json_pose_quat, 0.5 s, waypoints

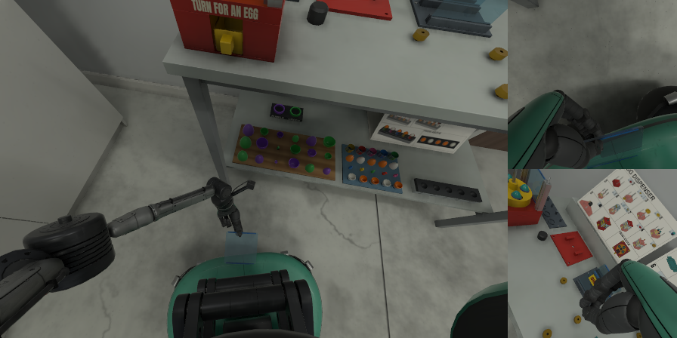R 457 -440 1086, -1 0 -100, 96 26 0, 0, tips 15 43 124, 24 51 126, 7 51 125, -10 41 60, -22 41 55. L 311 8 301, -87 -24 -43, -42 -11 90, 0, tips 15 -39 124, 22 -51 125, 6 -53 124, -10 -40 59, -21 -40 53. Base. Head -6 41. Camera 259 -9 1022, 39 -8 -92, -10 -99 5
{"right": {"position": [0.457, -0.440, 1.086], "rotation": [0.003, -0.607, -0.795, 0.000], "gripper": 0.000, "thumb": [0.015, 0.043, 0.124], "index": [0.024, 0.051, 0.126], "middle": [0.007, 0.051, 0.125], "ring": [-0.010, 0.041, 0.060], "little": [-0.022, 0.041, 0.055]}, "left": {"position": [0.311, 0.008, 0.301], "rotation": [0.425, 0.672, -0.515, -0.322], "gripper": 0.000, "thumb": [0.015, -0.039, 0.124], "index": [0.022, -0.051, 0.125], "middle": [0.006, -0.053, 0.124], "ring": [-0.010, -0.040, 0.059], "little": [-0.021, -0.040, 0.053]}, "base": [0.000, 0.000, 0.000], "head": [-0.107, 0.723]}

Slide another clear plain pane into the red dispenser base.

{"right": {"thumb": [0.015, 0.045, 0.123], "index": [0.024, 0.049, 0.125]}, "left": {"position": [0.316, 0.009, 0.352], "rotation": [0.424, 0.672, -0.516, -0.320], "thumb": [0.019, -0.060, 0.115], "index": [0.021, -0.040, 0.121], "middle": [0.005, -0.046, 0.120], "ring": [-0.010, -0.041, 0.057], "little": [-0.021, -0.041, 0.052]}, "head": [-0.104, 0.722]}
